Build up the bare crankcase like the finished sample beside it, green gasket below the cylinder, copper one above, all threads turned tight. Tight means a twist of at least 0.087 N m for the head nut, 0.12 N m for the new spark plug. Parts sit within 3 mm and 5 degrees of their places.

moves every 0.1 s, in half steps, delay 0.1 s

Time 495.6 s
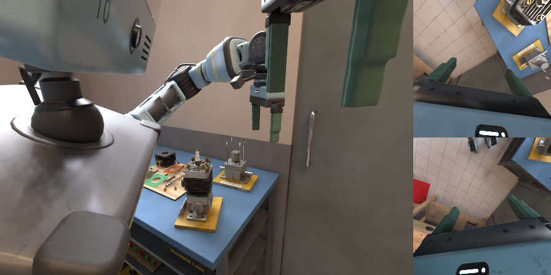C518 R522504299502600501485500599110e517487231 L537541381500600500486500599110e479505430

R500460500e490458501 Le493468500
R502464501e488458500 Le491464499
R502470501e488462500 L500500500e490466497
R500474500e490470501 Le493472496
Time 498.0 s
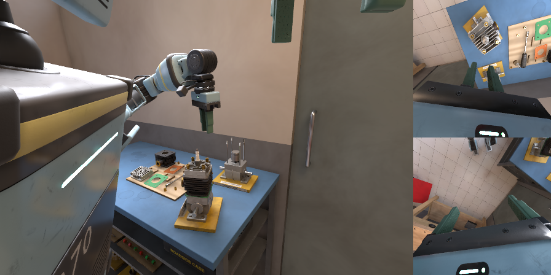C518 R523492299500600500485500599110e514474231 L493548416505600504449499586025e428520451

Re499498502 L402546577503474499500e382596487
L402550577501474498500e373576472
Re502502501 L402552577504476498500e362548455
L406558575504476498500e358518441
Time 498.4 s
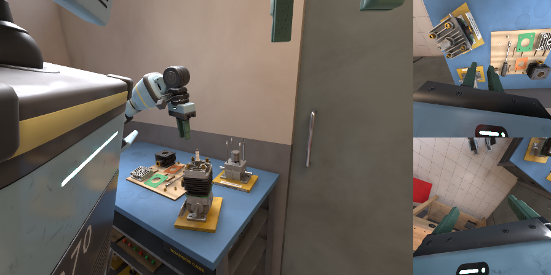C518 R523492299500600500485500599110e514475232 L471559432506600506434499575025e400537444

L409560574502476497500e361490429
L411568571502478497500e377466422
L417572567504480498500e400472426
L423584562504480498500e431498435
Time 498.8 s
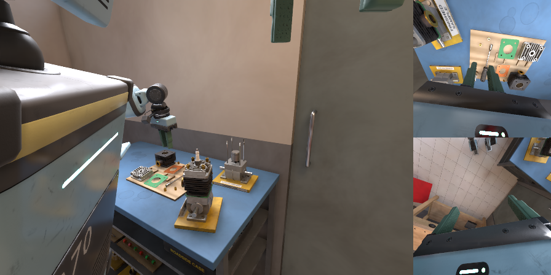C518 R523492299500600500485500599110e514475232 L452574448507599509422500563025e373533428

L431596555502482497500e447516444
L444606544499486497500e464520458
L458610533501490498500e481524473
L476604518501494498500
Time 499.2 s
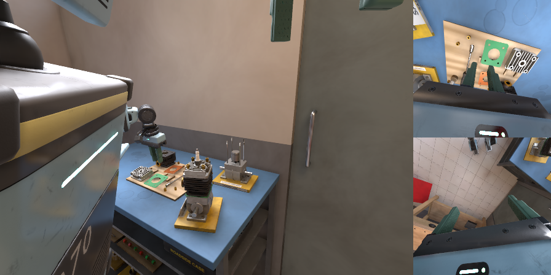C518 R523492299500600500485500599110e514475232 L439596458507599510416501554025e365537418

L491588508501496498500e504496505
L498564503e508484514
L500544500e510484515
L501522498
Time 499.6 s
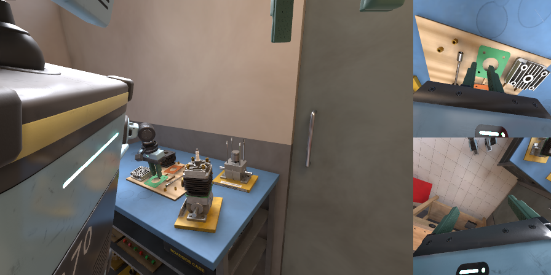C518 R523492299501600500485500599110e514475232 L438611459508599511415501552025e366535420

hold
hold
hold
hold
L507506504502502501500
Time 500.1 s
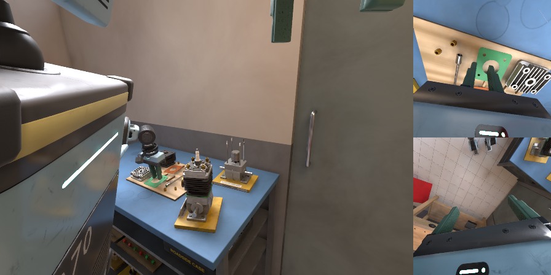C518 R523492299500600500485500599110e514475232 L438612459508599511415501552025e367535420

L514516508
L514524508
L510526506
L504522505
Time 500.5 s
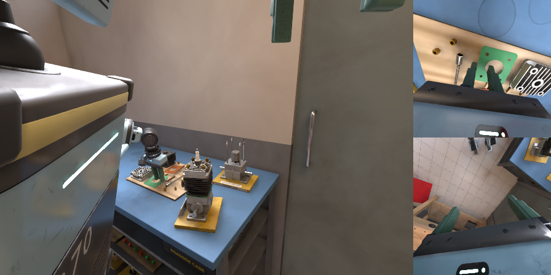C518 R523492299500600500485500599110e514475232 L440616460508599511415500553025e369536423

L502516501
L502508501
hold
hold
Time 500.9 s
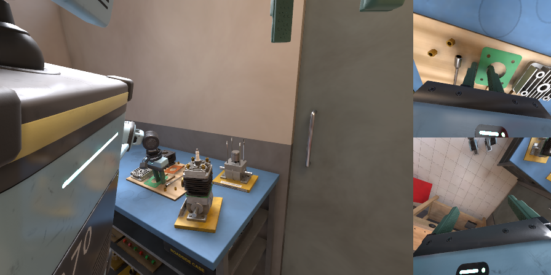C518 R523492299500600500485500599110e514475232 L441619461508599512415500553025e371537424

L498500499500502500492
hold
L500500500
hold
hold
L500500500500500500495
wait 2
L500476500
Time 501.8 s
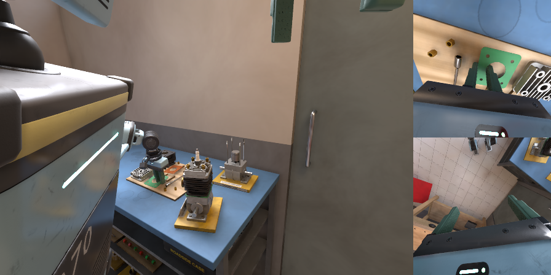C518 R523492299500600500485500599110e514475232 L441619461508599511416500554020e370537424

L500450500500498500500e488492489
L497422498500494500500e484486484
L492402493498484499500e479478481
L478404478492452498500e473484471
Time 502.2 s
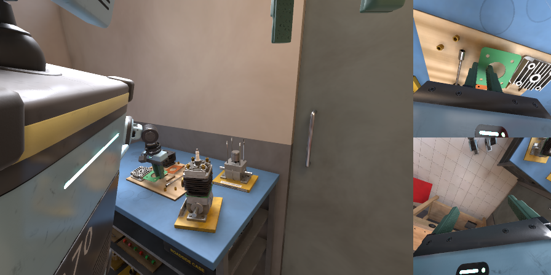C518 R523492299500600500485500599110e514475232 L440606460508599512414501551020e367533421

L464420466489420496500e469494461
L458438457488404497500e467496458
L460452458488406497500e472498461
L472476472491438499500
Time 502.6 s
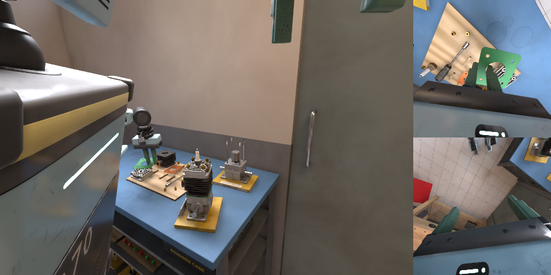C518 R523492299501600500485500599110e514475232 L433589453505600508400505494020e360532412

L488492489496472500500
L495500497498486499500
L496500495498490499500
L496500495500492500500
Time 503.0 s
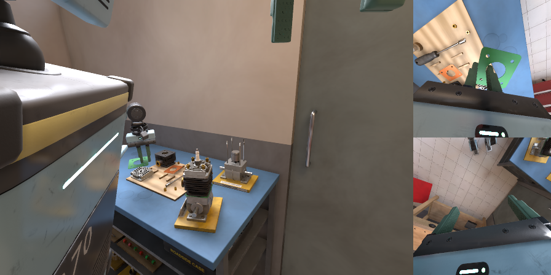C518 R523492299500600500485500599110e514475232 L429587450504600505405505471020e359532410

L496498495500492500500
L498500496497490501500
L498500496497490501500
L495500497500490500500
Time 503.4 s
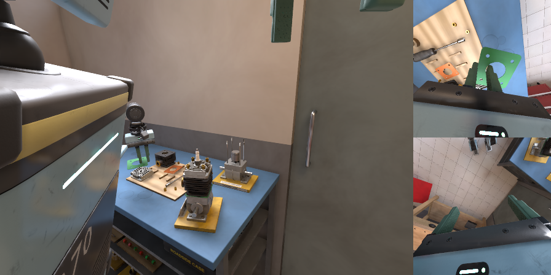C518 R523492299501600500485500599110e514475232 L429587449503600505407505464020e359531410

L495498497500490500500
L496498495500490500500e497478498
L496498495500492500500e498452499
L495498497498492499500e500440500
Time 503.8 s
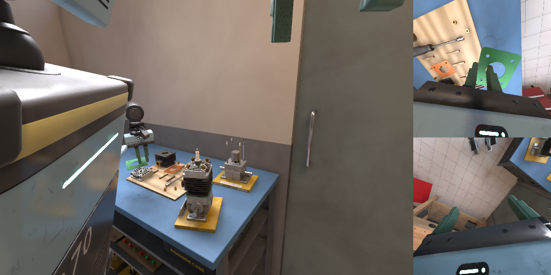C518 R523492299501600500485500599110e514475232 L428587448503600505410505457020e358526409

L495500497498490499500e504434500
L495498497500490500500e509426501
L496498495500490500500e515420502
L496498495498490499500e521416503
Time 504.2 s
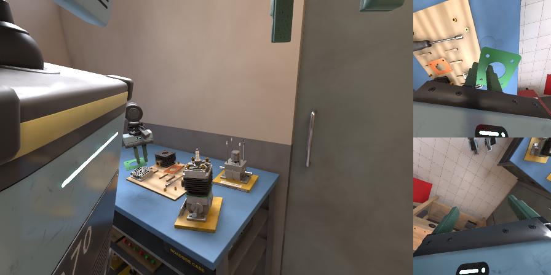C518 R523492299500600500485500599110e514475232 L427587447503600504413504451020e360510409

L496498495498492499500e538396506
L496498495498492499500e560376507
L498498496500490500500e582372510
L491514492499476502500e582402515
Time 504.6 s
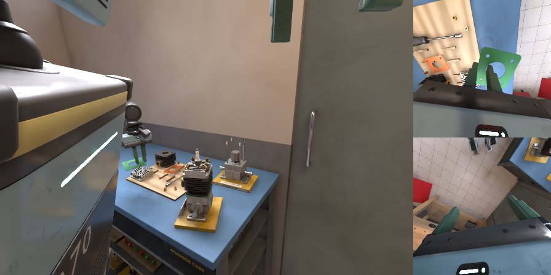C518 R523492299500600500485500599110e514475232 L426587446503600503417504445020e372485411

L479550481496450502500e558458527
L472584477496444500500
L481604485497464501500
L492602493499484502500
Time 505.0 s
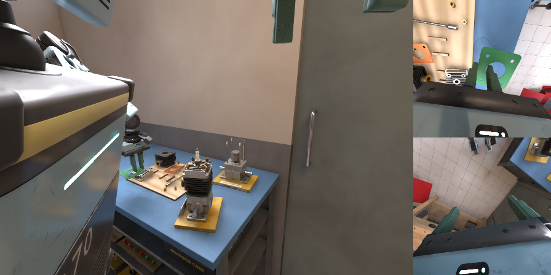C518 R523492299501600500485500599110e514475232 L422600442501600501439502421020e383484421

L498588499e520560558
L500568500
L500548500
L500528500
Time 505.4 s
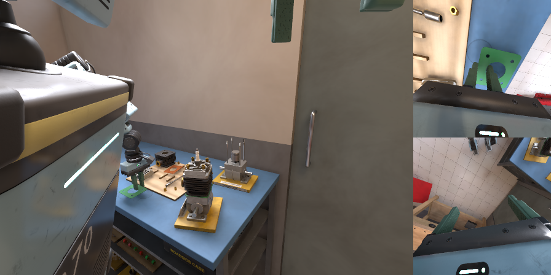C518 R523492299501600500485500599110e514475232 L421618442501600500442501419020e386495431

L500512500
L500502500
hold
hold
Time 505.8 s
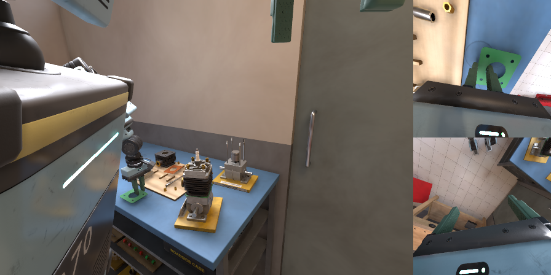C518 R523492299500600500485500599110e514475232 L421620442501600501442501419020e387496432

hold
L500502500
L500506500
L500510500
L500512500
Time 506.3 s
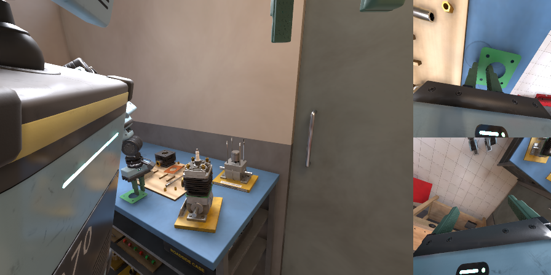C518 R523492299500600500485500599110e514475232 L421621441501600500442501419020e387497432

L500510500
hold
hold
hold
L500500500500500500510
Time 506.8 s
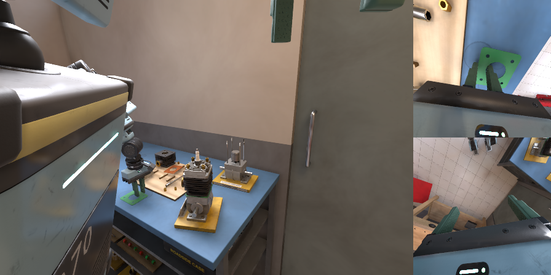C518 R523492299500600500485500599110e514475232 L421623442501600501442501419020e387499433

L500500500500500500507
hold
hold
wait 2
L500480500
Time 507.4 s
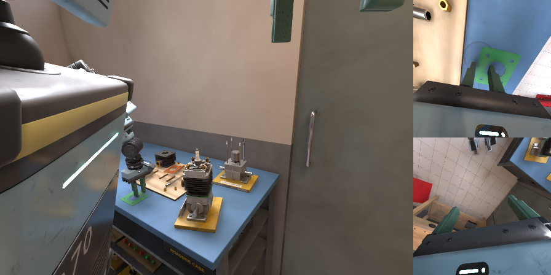C518 R523492299500600500485500599110e514475232 L421623441501600501442501419027e387499433

L500456500
L498432499e485446461
L497420494500500500540e481436450
L484432477500498500540
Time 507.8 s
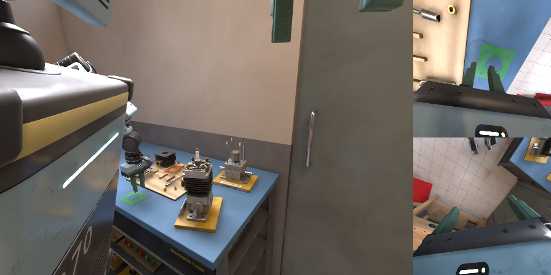C518 R523492299500600500485500599110e514475232 L421612441501600501442501419028e384488425

L474462462499498502540
L480508470497500501539
L491542488
L498546499
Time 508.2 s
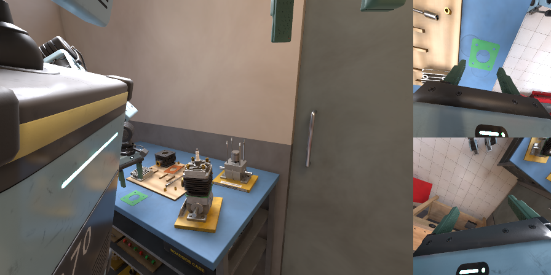C518 R523492298500600500485500599110e514475232 L417607435500600500442500418086e383486422

L500532500
L500516500
hold
hold
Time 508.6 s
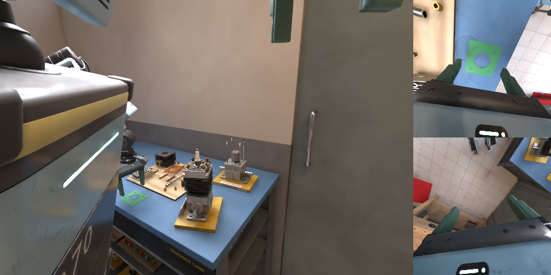C518 R523492299500600500485500599110e514475232 L417613435500600500442500418089e383489425

hold
hold
L500512500
L500524500
L500532500
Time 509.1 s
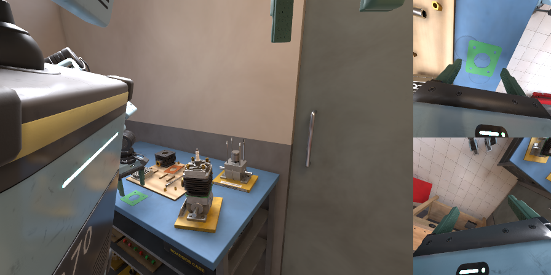C518 R523492299501600500485500599110e514475232 L417615435500600500442500418089e383492427

L499534502
L500528500
L500518500
L500508500
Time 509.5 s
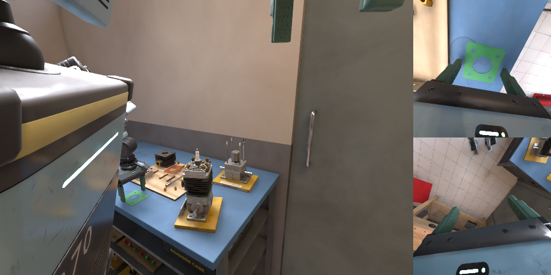C518 R523492299500600500485500599110e514475232 L417621435500600500442500418089e383497430

hold
hold
L500500500
L500504500
L500508500
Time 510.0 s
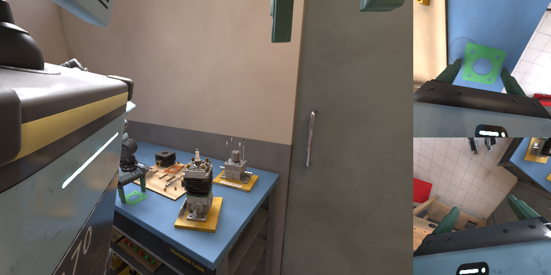C518 R523492299500600500485500599110e514475232 L417622435500600500442500418089e383498430

L500510500
L500508500
L500500500
hold
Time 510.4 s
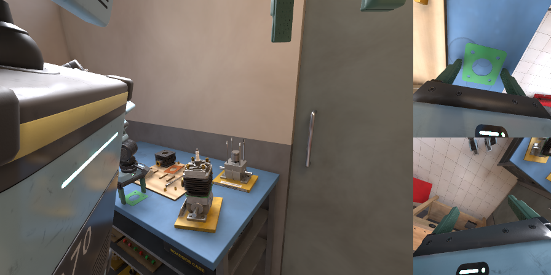C518 R523492299500600500485500599110e514475232 L417623435500600500442500418089e383498430

hold
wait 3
L500504500
L500506500500500500490
hold
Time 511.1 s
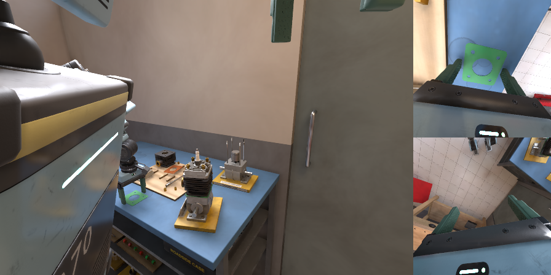C518 R523492299501600500485500599110e514475232 L417623435500600500442500418088e383498430

hold
L500506500
hold
L500506500500500500495
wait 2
L500480500
L500450500
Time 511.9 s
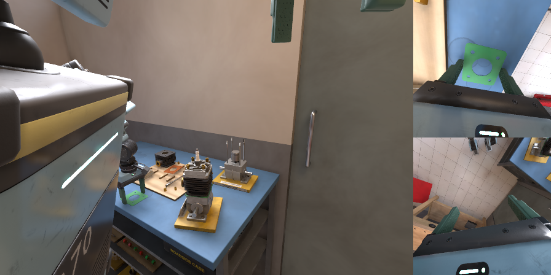C518 R523492299500600500485500599110e514475232 L417623435500600500442500418081e383497430

L502414501e503420455
L511392502500508500500e508404442
L542394508500532500500e516420452
L573410517500556500500e516454472
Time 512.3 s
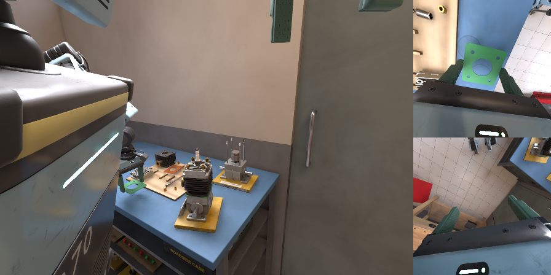C518 R523492299501600500485500599110e514475232 L419603436500600500438500421081e385479419

L591430523499570502500e514486499
L599442525498576499500
L602450524498578499500
L602456524498578499500
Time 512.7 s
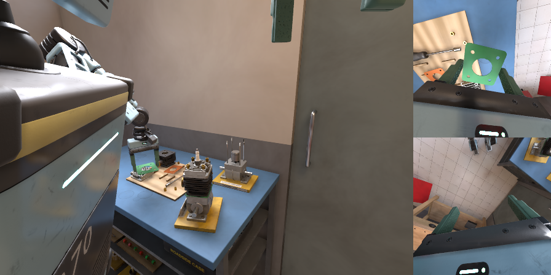C518 R523492299501600500485500599110e514475232 L438588441500600500407500463081e389478422

L602460524500578500500
L602462524501576498500
L599464525500576500500
L599464525500576500500e545554554
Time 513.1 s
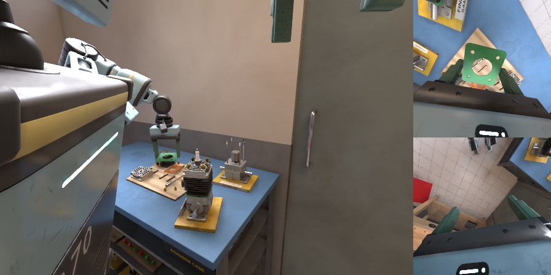C518 R523492299501600500485500599110e514475232 L460579446500600500402500521081e397486432

L599466525500576500500
L599468525500578500500
L598470522500578500500
L596470521499574497500
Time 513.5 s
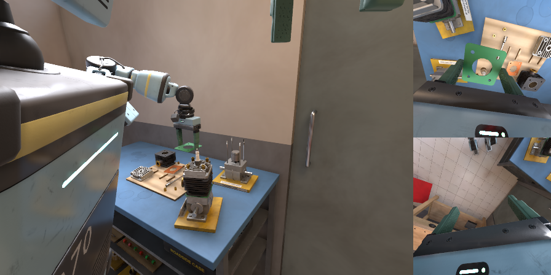C518 R523492299501600500485500599110e514475232 L482571452500600500430500572081e409501444

L586474520501564498500
L573478517500556500500
L564482517500550500500
L562482517501550498500e589628506
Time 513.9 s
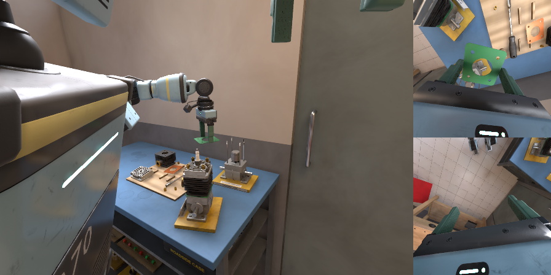C518 R523492299501600500485500599110e514475232 L498566455500600499466501594081e421517450

L564482517503550499500e599594493
L570478515503552499500e600550486
L573482514502554501500e587510486
L572480516501556498500e580484486
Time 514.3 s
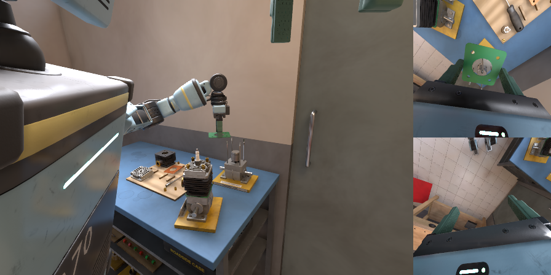C518 R523492299501600500485500599110e514474232 L514562460500600498509501600081e446537449

L569486517501554498500e570482483
L563492516501548498500e561478482
L544514512503534499500e534484490
L518534508e500494500
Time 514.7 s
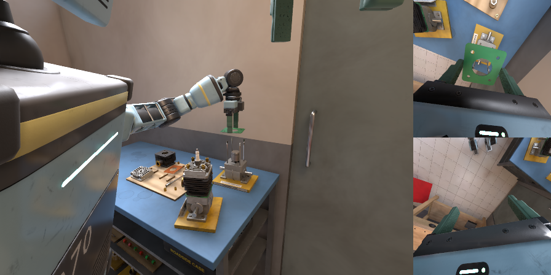C518 R523492299501600500485500599110e514474232 L527559462500600498543502590081e458534446

L502540504501504498500e485502505
L499530502
L499518502
hold
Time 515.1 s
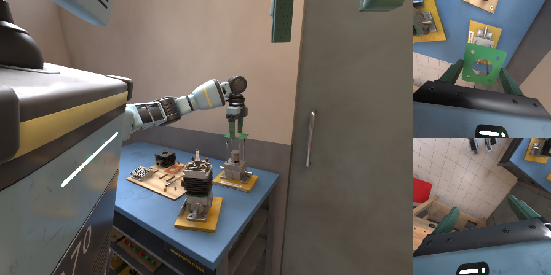C518 R523492299501600500485500599110e514475232 L529567463500600499549500587081e457534446

hold
hold
hold
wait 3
L499504497
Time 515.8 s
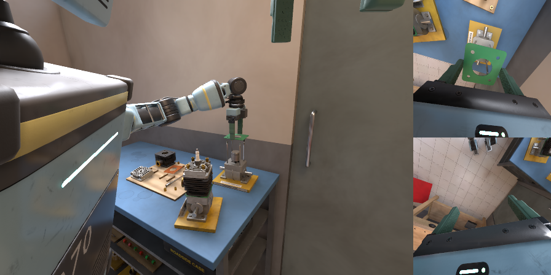C518 R523492299500600500485500599110e514474232 L529567464500600499549500587081e457534446

L498508496
L497510498
L497510498502498501500
L498510499
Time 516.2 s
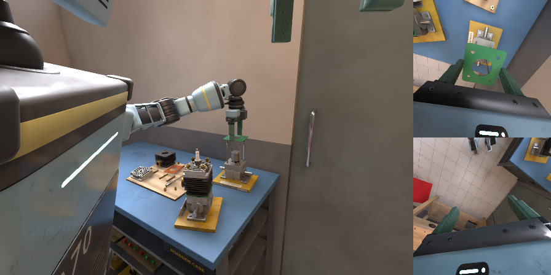C518 R523492299500600500485500599110e514474232 L529569463500600500548500588081e456535446

L500510500500500500500
L500510500
L500512500
L500512500
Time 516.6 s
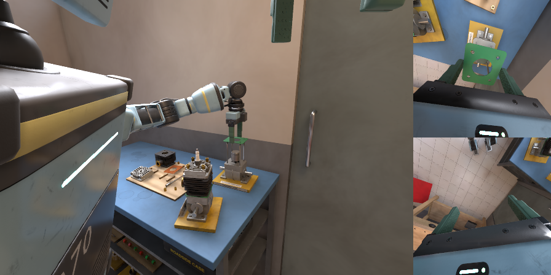C518 R523492299500600500485500599110e514474232 L529572463500600500548500588081e455536446

L500510500
hold
hold
L500518500
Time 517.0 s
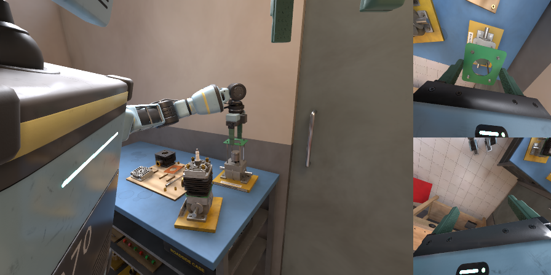C518 R523492299500600500485500599110e514474232 L529573463500600500548500588081e455536446

L500536500
L500548500
L499550502
L500554500
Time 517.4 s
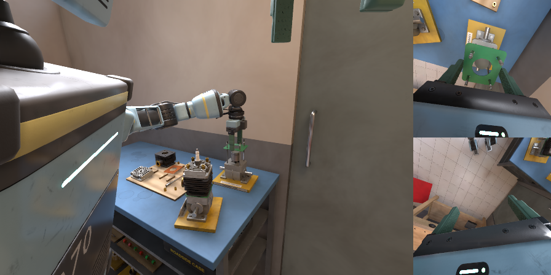C518 R523492299500600500485500599110e514474232 L529582463500600500548500588081e454539446

L500552500
L500548500
L500542500
L500536500
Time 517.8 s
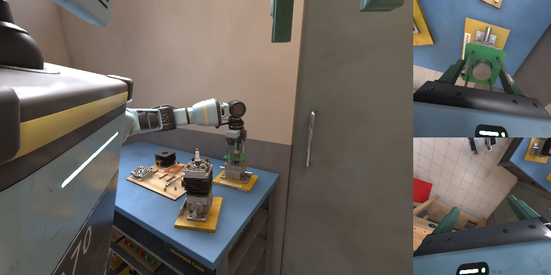C518 R523492299500600500485500599110e514474232 L529593463500600500548500588081e453542446

L500528500
L500520500
L500512500
L500506500
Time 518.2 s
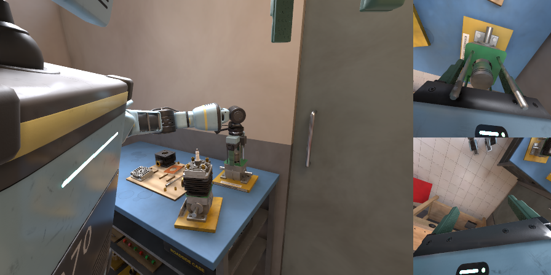C518 R523492299501600500485500599110e514474232 L529598463500600500548500588081e453544446

hold
hold
L500502500500500500510
hold
hold
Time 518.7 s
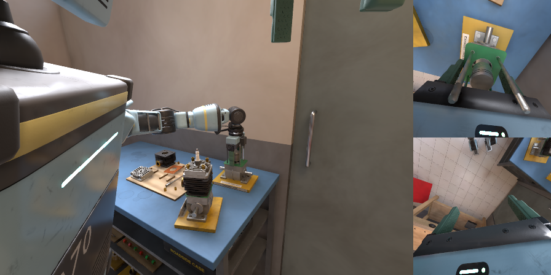C518 R523492299500600500485500599110e514475232 L529598463500600500548500588088e453544446

hold
hold
hold
L501472498
L501440498
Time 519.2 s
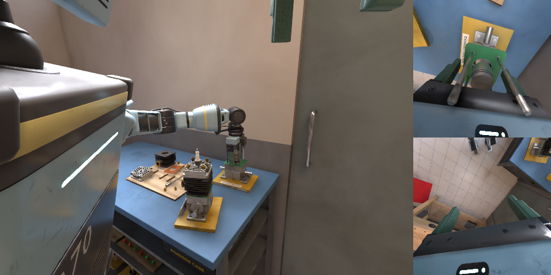C518 R523492299500600500485500599110e514475232 L529596463500600500548500588091e453543446

L500408500
L496390502
L483382509e496458507
L463394520500502500505
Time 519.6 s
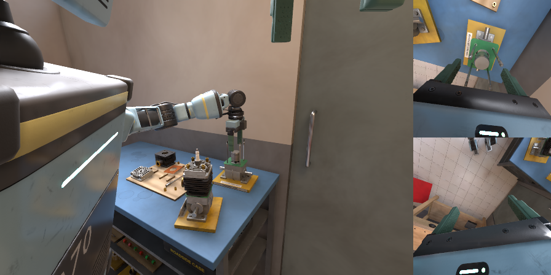C518 R523492299501600500485500599110e514474232 L528576463501600500548500588091e454539446

L429430540
L401470556500504500500
L388500565
L387516567500504500500
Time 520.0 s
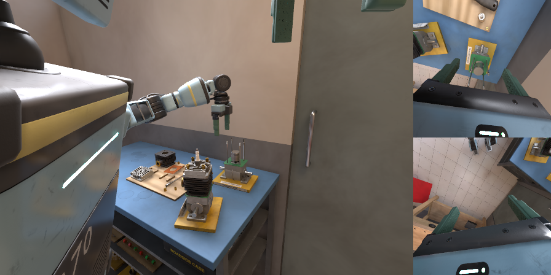C518 R523492299500600500485500599110e514475232 L508564474501600500550499586096e437529451

L389526563499504502500
L390530561499504502500
L389534563500504500500
L389536563e429464487
